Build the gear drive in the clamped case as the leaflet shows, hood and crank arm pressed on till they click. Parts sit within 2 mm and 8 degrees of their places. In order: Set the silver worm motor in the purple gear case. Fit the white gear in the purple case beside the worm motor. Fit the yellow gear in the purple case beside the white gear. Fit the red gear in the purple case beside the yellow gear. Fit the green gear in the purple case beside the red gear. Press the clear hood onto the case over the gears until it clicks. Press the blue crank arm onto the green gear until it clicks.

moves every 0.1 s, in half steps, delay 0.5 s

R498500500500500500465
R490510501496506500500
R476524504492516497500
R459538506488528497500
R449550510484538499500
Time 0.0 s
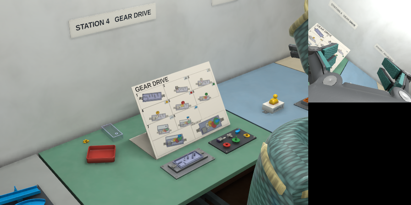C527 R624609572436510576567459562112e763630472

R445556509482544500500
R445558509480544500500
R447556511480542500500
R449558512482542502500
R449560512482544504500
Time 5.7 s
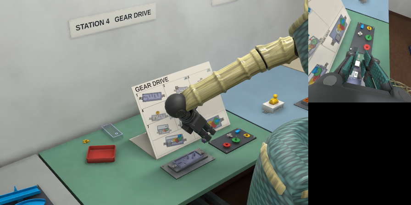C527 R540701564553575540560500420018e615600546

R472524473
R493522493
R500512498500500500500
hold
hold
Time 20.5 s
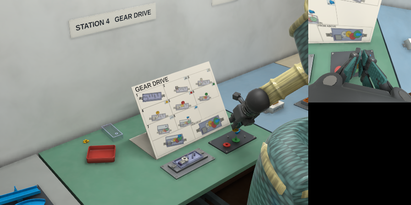C527 R572701586475575561592499539006e683586535

R447500467498462500500
R447500465500462502500
R447500465500464502500
R447500465500462500500
R447500465500462500500
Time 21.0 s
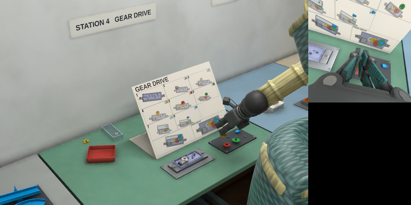C527 R559701578457575550575499566006e679584536

R447498465500464500500
R449498465500464500500
R449500463498462500500
R447502465498462500500
R447502465500464500500
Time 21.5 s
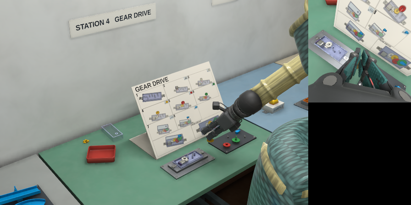C527 R543701567441575529544500590006e669580536

R449508465500470500500
R456514470500478500500
R470518481
R485518491
R498512498
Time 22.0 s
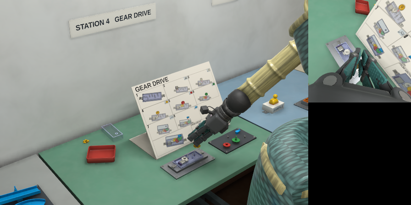C527 R531701558435575509514500599006e649570533

hold
R500500498
hold
hold
hold
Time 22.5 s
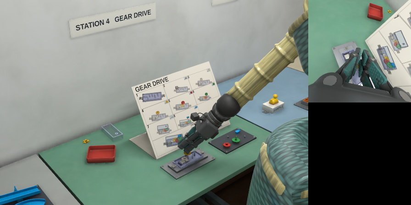C527 R524705554434575503505500600006e641573535

R500500500
R502504500
R502508500
R502508500
R500508500
R500508500
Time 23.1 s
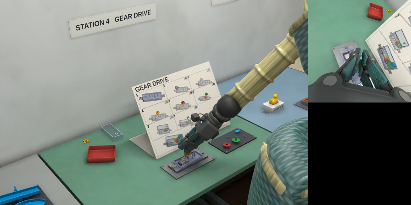C527 R524705554434575503505500600006e642573535

R500508500
R500508500
R500506500500500500510
R500504500500500500506
hold
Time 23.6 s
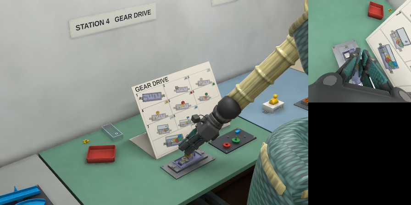C527 R524708554434575503505500600006e642576537

hold
hold
hold
hold
hold
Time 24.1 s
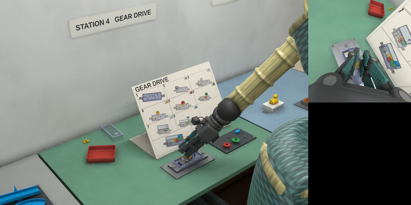C527 R525709554434575503505500600013e643577538

R502488500
R508476505
R527472514
R550478526500504500525
R569488538500508500500
R582494545500512500500
R584496548500514500500
R584498548500514498500
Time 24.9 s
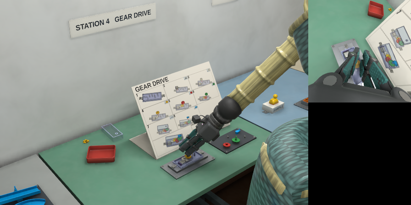C527 R526706555434575503505500600012e644572534

R584502548500514498500
R580504545500514498500
R569508538500510500500
R554512529500506500500
R531518517
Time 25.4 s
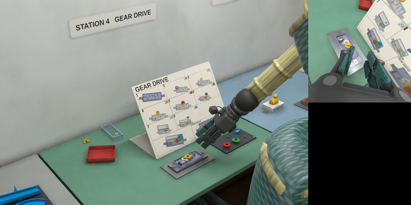C527 R549703568435575510516500599037e660570531

R509516507
R502510502
hold
hold
hold
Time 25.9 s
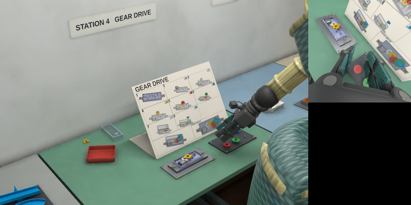C527 R565706577436575515523500597037e671572530

hold
hold
R500512500500500500480
R500524500
R500526502
